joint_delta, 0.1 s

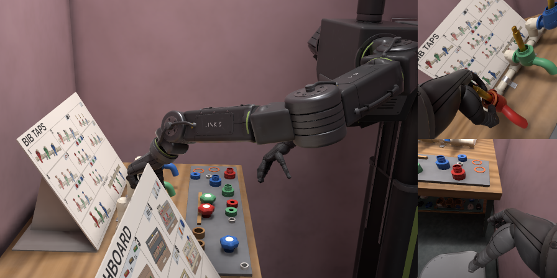R joints -54 2 10 136 24 -55 30, 207 -197 -24, -3 54 -84, 84 -44 -31, 81, tips 13 -10 103, 18 89 104, 3 90 105, -11 90 102, -24 88 86. L joints 78 43 -96 86 64 -42 29, 613 168 110, 0 0 -100, -91 42 0, 20, tips 13 -15 91, 14 -58 92, 5 -38 54, -9 -35 47, -18 -35 43. Torso joints 758. Camera 573 1100 570, -11 -94 -33, -99 10 3

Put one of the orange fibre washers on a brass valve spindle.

L497497500496498503500485t500498499i500505498m500500500r500500500l500500500
